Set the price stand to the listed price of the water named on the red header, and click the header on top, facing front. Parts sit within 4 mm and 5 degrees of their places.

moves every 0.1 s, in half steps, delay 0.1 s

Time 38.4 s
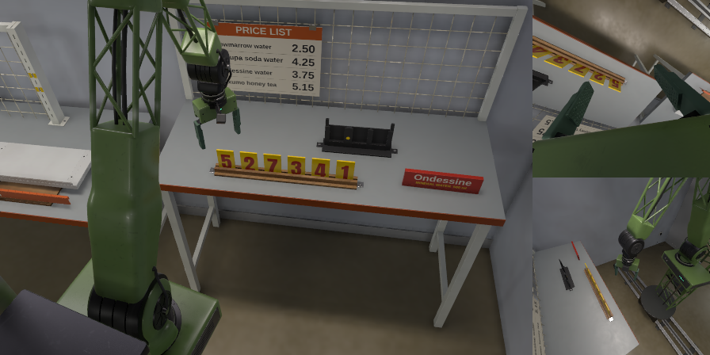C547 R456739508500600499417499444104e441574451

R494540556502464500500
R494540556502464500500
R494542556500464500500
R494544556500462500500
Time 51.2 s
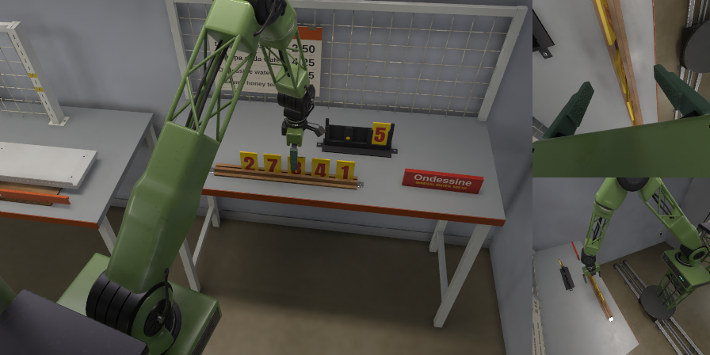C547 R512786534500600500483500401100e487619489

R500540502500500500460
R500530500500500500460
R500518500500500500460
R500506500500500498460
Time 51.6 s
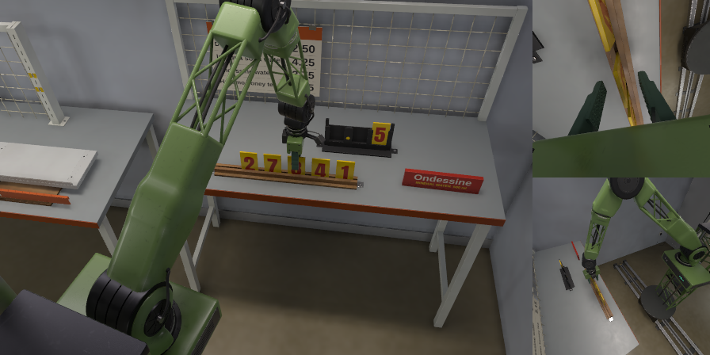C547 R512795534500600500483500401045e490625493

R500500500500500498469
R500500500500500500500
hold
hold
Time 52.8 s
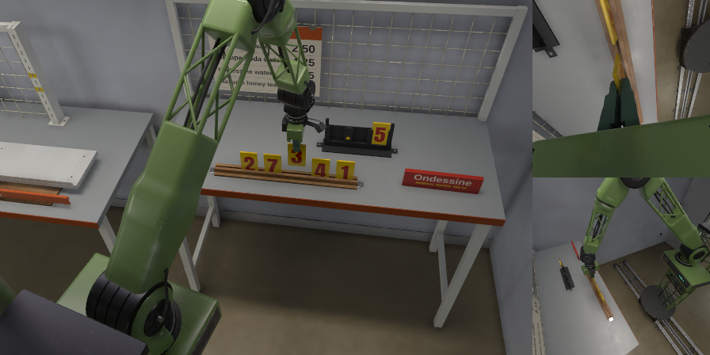C547 R513779535500600500483500401004e485614486

R539412538
R551432554
R561450565
R570474573
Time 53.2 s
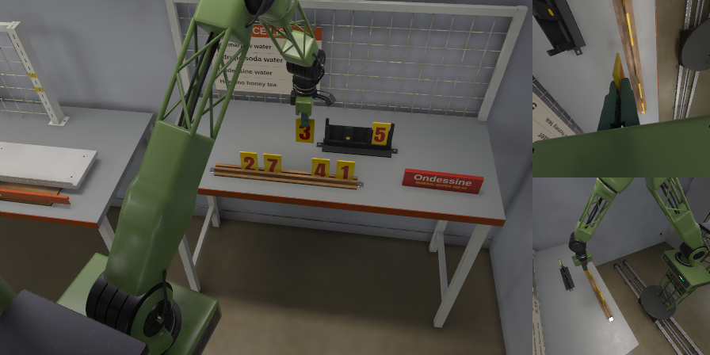C547 R521760543500600500483500401004e484607480

R574490575
R574500577
R574506575
R569512571
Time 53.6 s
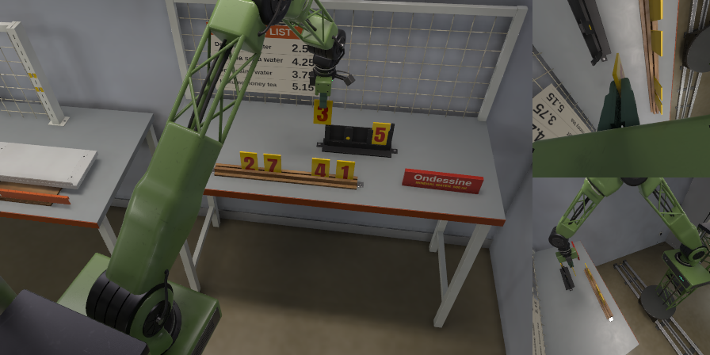C547 R537756559500600499483499401004e491617485

R560518561
R539522540
R518524519
R505520507
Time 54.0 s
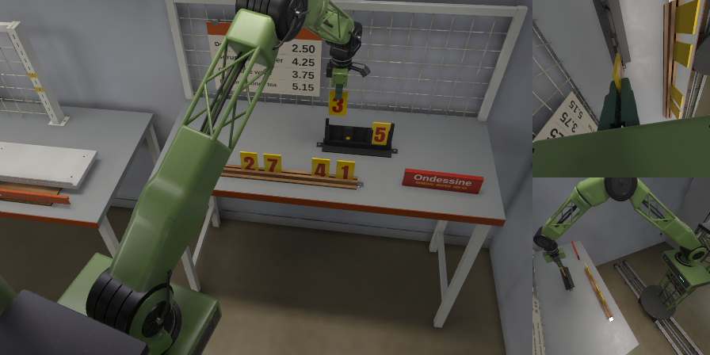C547 R550759572500600500483500401004e498630492

R500518502
R500510500
hold
hold
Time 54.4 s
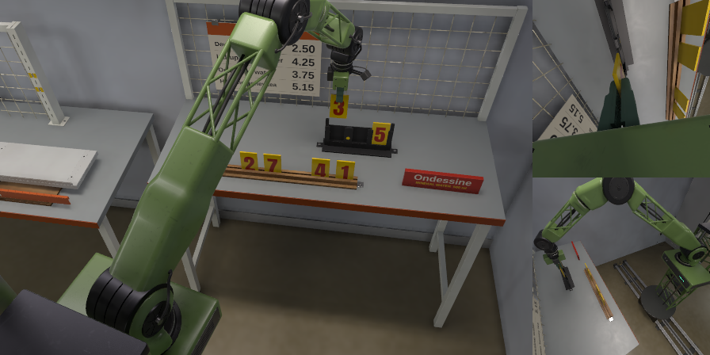C547 R550763573500600500483500401004e499633493

hold
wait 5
R500508498
R502518498
R502526500
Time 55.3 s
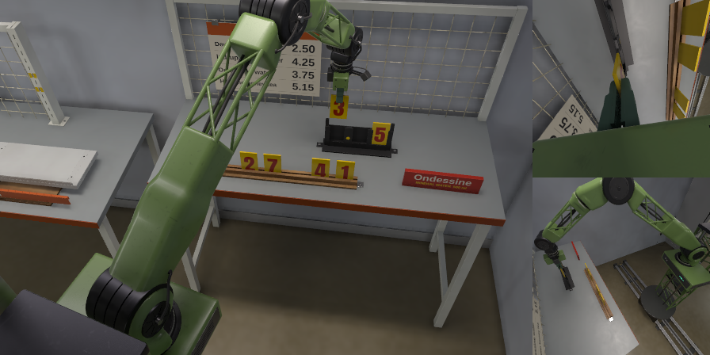C547 R550764573500600500483500401004e499633494

R500530500
R498530500
R498528500
R498524500
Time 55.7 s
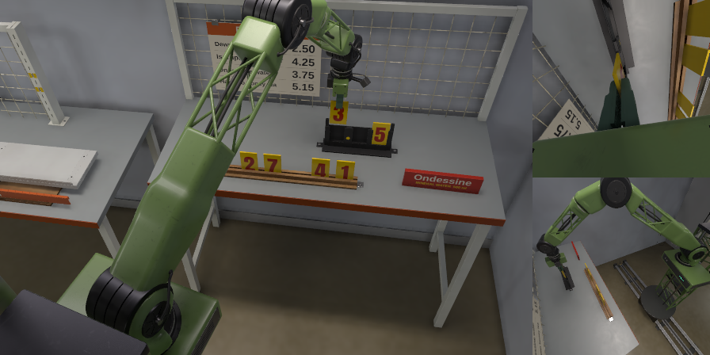C547 R550770573500600500483500401004e500636495

R500520500
R500522500
R500526500
R500528500
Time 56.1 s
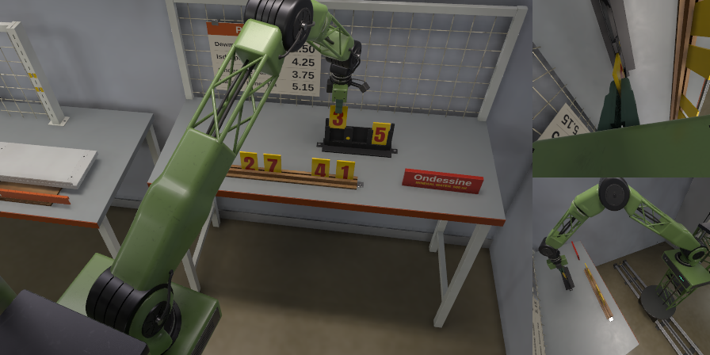C547 R550775573500600500483500401004e501639497

R500530500
R500532500
R500530500
R500530500
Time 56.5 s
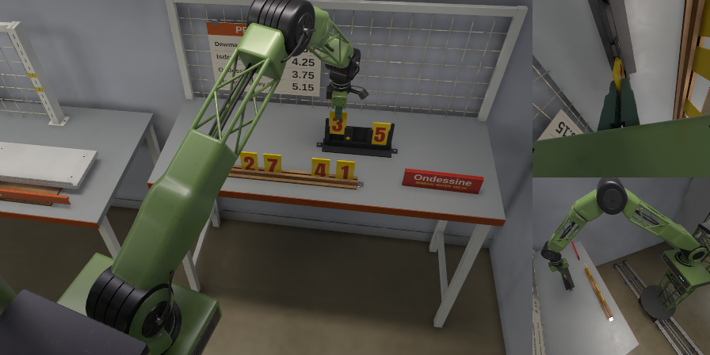C547 R550782573500600500483500401004e502643499

R500530500
R500528500
R500522500
R500516500
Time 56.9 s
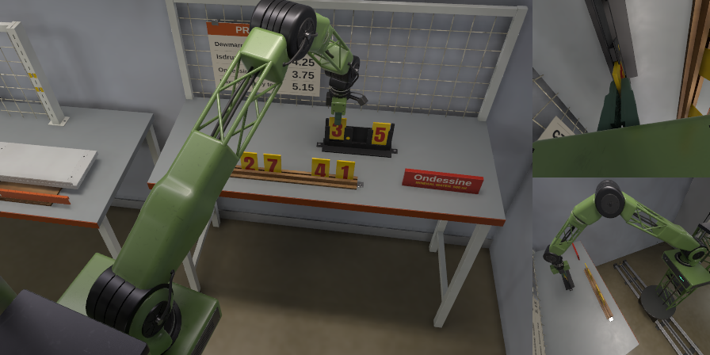C547 R550788573500600500483500401004e504647500

R500510500
hold
hold
R500500500500500500540
R500498500500500500540
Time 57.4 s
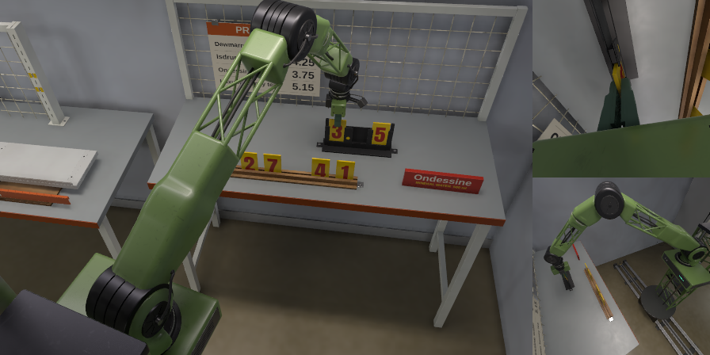C547 R550790573500600500483500401004e504649501

R500496500500500500540
R500492500500500500540
R500476500500500500540
R496460497500500500540
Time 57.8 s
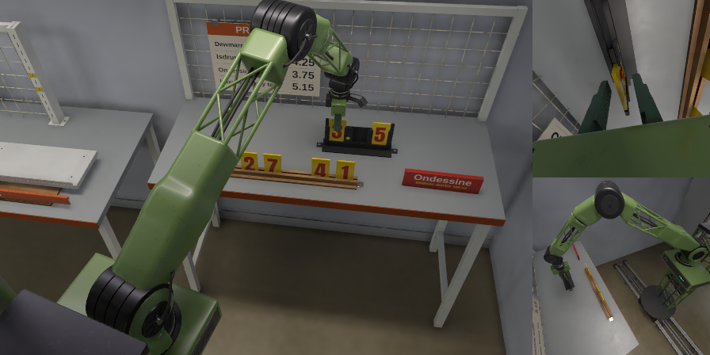C547 R550789573500600500483500401043e504648501

R476450484500500500540
R454450471500500502532
R431460460
R418474450
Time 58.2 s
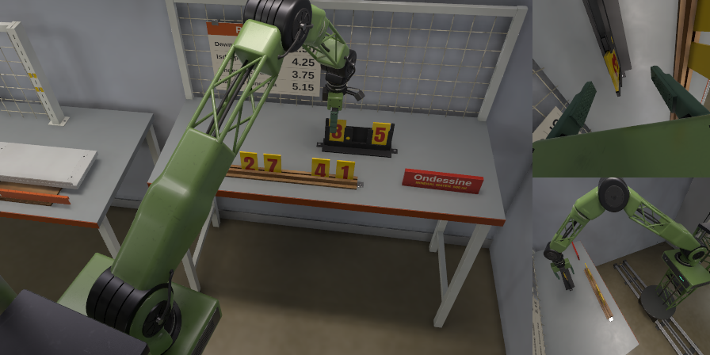C547 R545779570500600500483500401101e499638497

R413486447
R413490447
R413496447
R411500445
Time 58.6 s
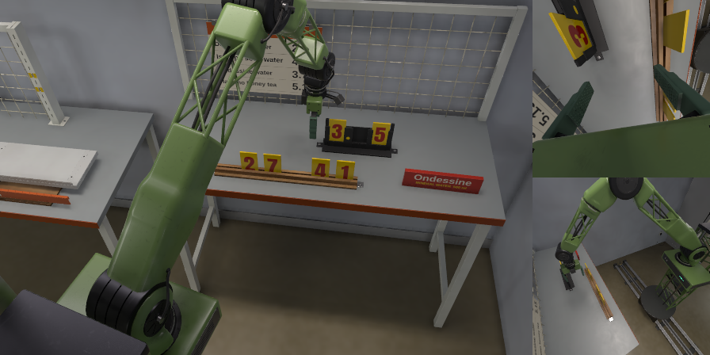C547 R526775558500600500483500401104e489624493

R411504445
R413506447
R413514447
R418520450
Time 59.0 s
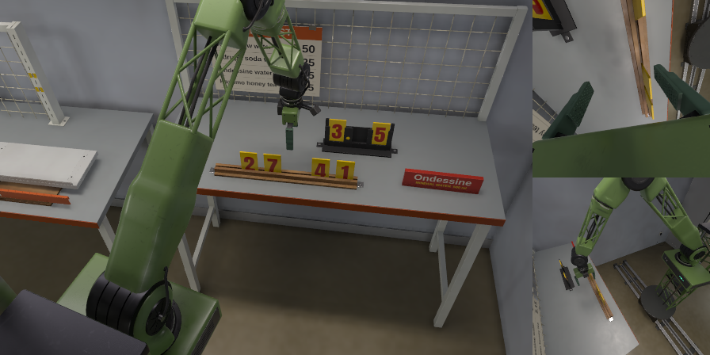C547 R507776546500600500483500401104e479615490

R437530461
R459536476
R479532489
R493522495
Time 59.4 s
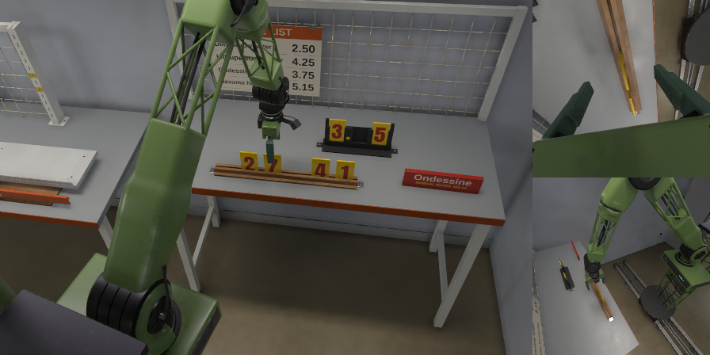C547 R493782538500600500483500401104e473614492

hold
hold
hold
hold
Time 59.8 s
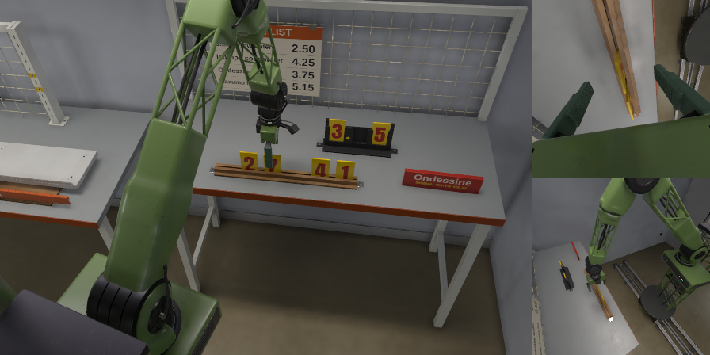C547 R492785537500600500483500401104e473616494

R502518502500500500460
R502534502500500500460
R502544502500500500460
R500542498500500500460
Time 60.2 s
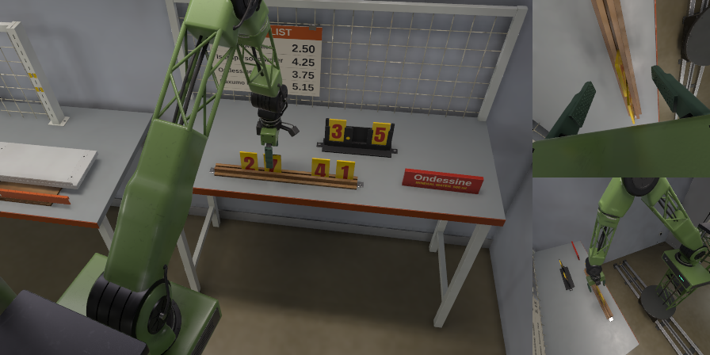C547 R492788538500600500483500401089e474619496

R500530500500500498460
R500518500500500500460
R498506500500500500460
R500500500500500500468
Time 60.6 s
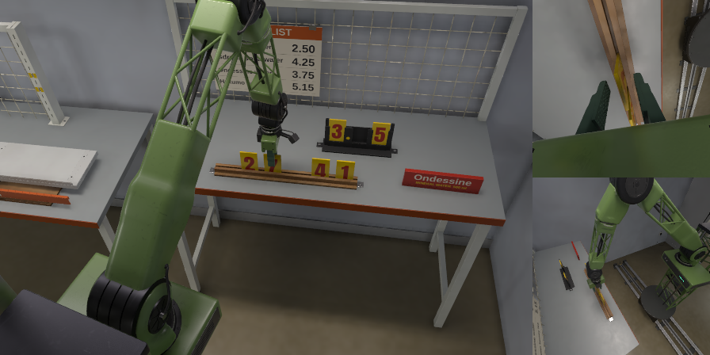C547 R492795538500600500483500401032e476624499

hold
R500500500
hold
R500498500
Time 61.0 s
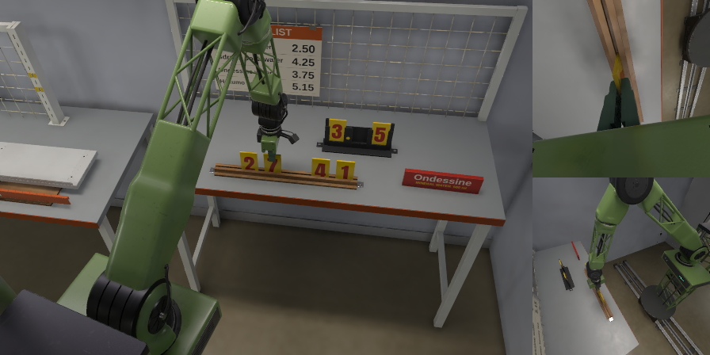C547 R492795538500600500483500401004e476624499

R500486500
R500470500
R502444500
R506422503
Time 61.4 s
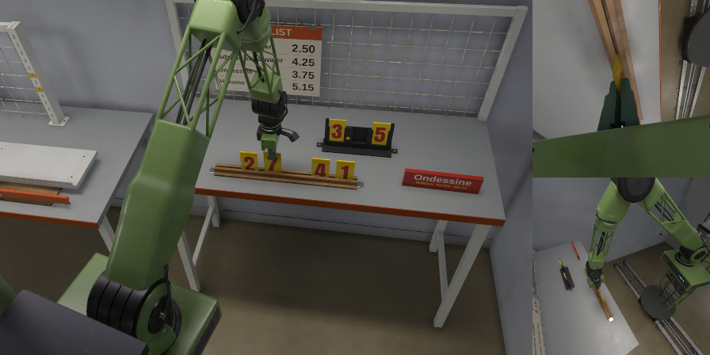C547 R492792537500600500483500401004e475622498

R517404507
R531402512
R550410519
R567422528
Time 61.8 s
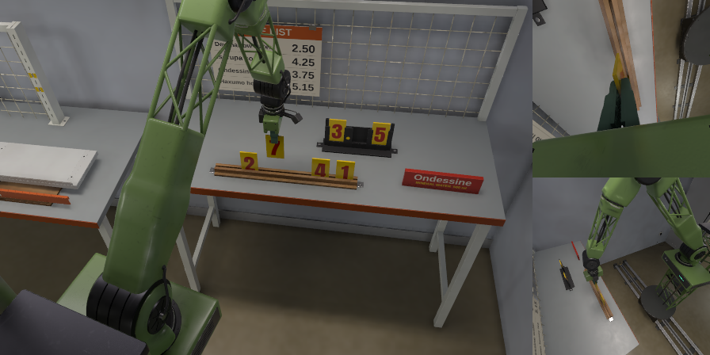C547 R496773539500600500483500401004e473609487

R582438534
R590454537
R597470540
R599482541
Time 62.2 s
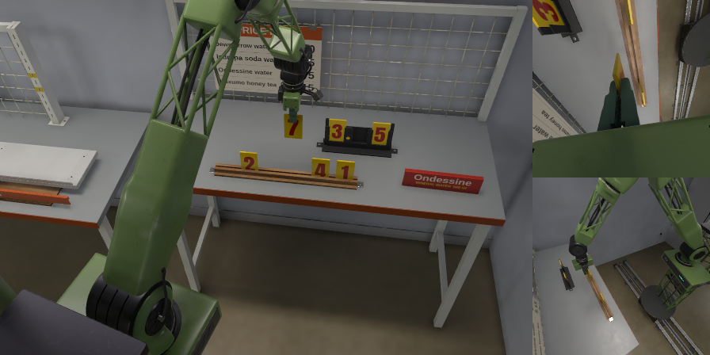C547 R513758546500600500483500401004e479606481

R601492541
R601498541
R601502543
R601502543
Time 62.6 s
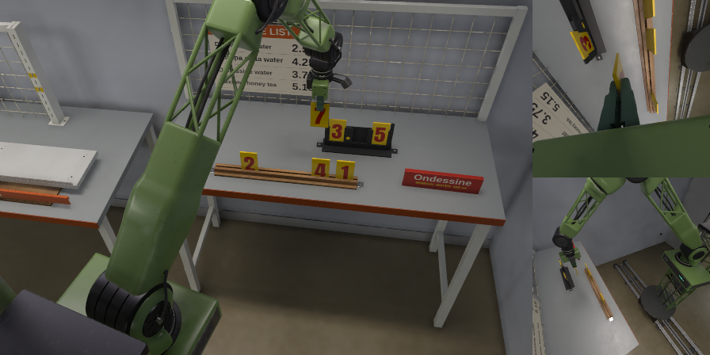C547 R535756555499600499483499401004e490614483

R601504541
R601508541
R595512540
R584516534
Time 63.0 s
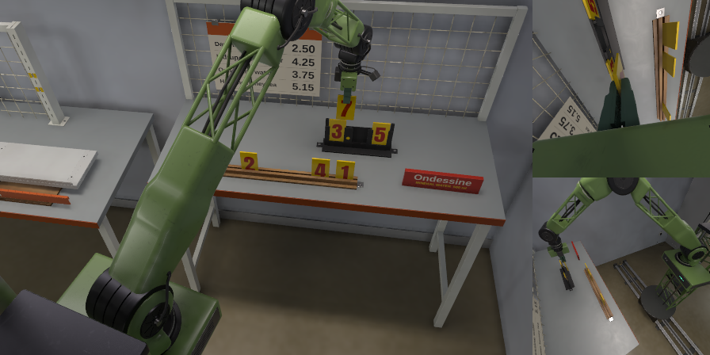C547 R557756564499600500483499401004e503628487

R555520522
R527522512
R508518503
R502514500
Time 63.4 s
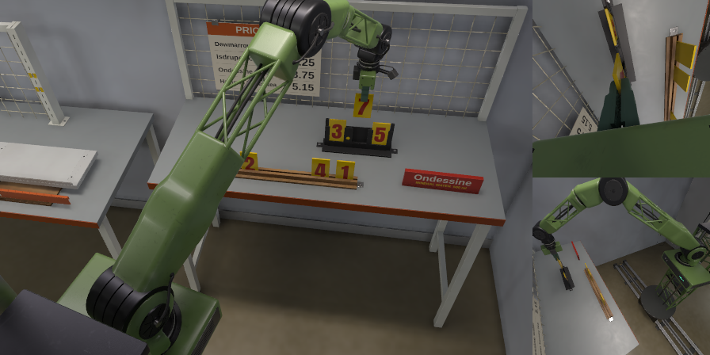C547 R570761569500600500483500401004e510639490

R500510500
hold
hold
hold
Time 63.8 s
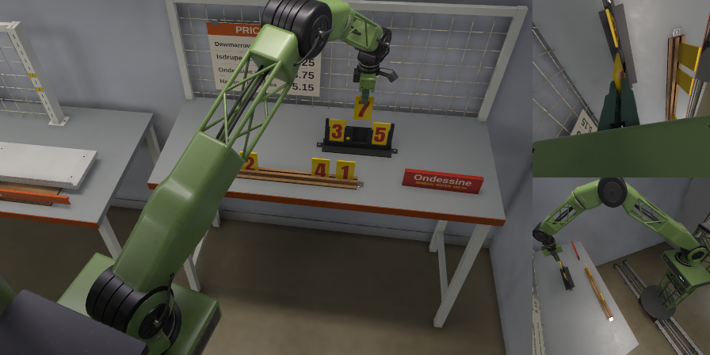C547 R570763569500600500483500401004e511640490

R500508500
R500518498
R500526500
R500530500
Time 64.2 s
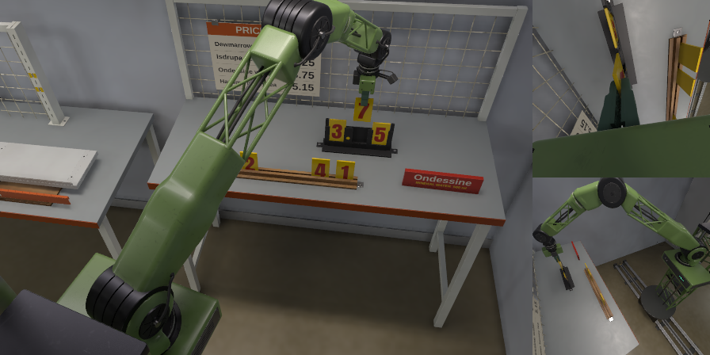C547 R570765569500600500483500401004e511641491

R500530500
R500526500
R500522500
R500520500
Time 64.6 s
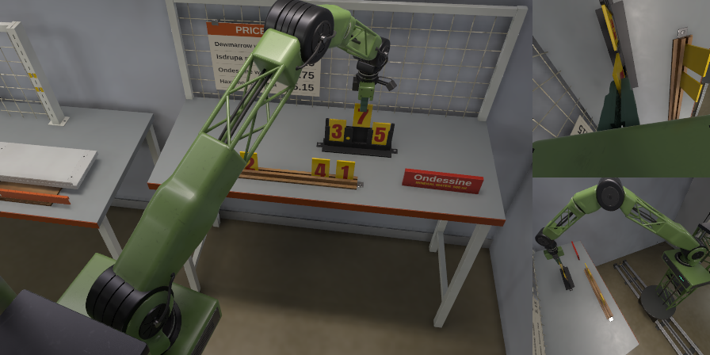C547 R570772569500600500483500401004e512644492

R500524500
R500528500
R500530500
R500528500
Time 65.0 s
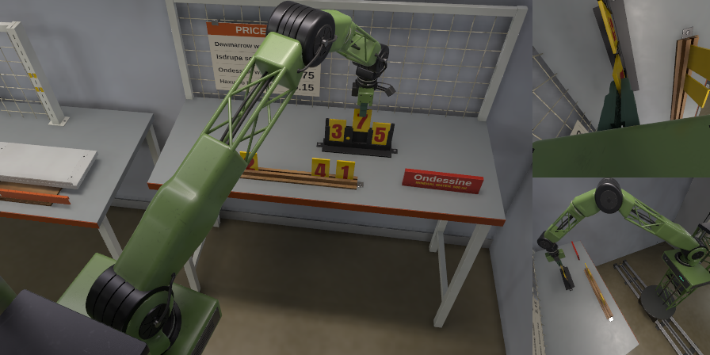C547 R570777569500600500483500401004e513647494

R500528500
R500530500
R500532500
R500530500
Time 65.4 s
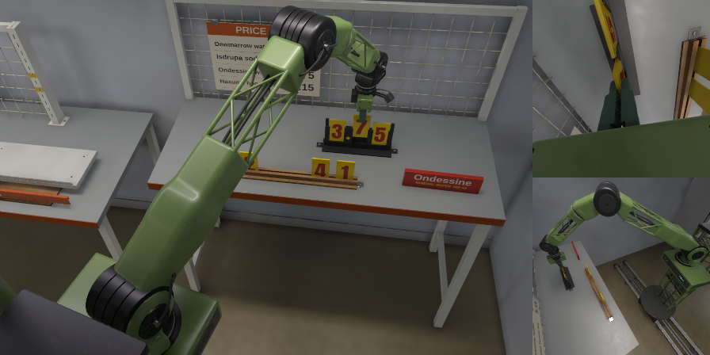C547 R570784569500600500483500401004e514651495

R500526500
R500522500
R500516500
R500510500
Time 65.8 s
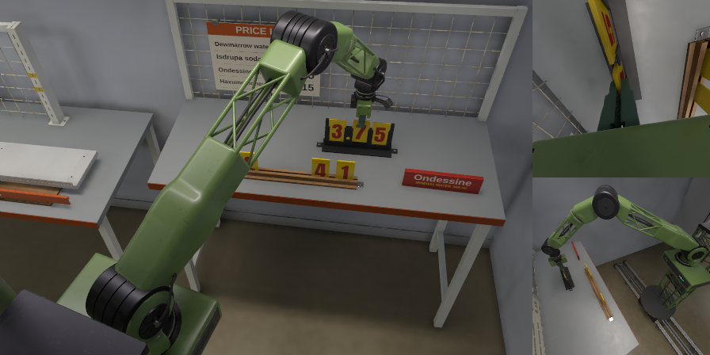C547 R570789569500600500483500401004e515655496

R500504500
hold
hold
R500500500500500500540
R500498500500500500540
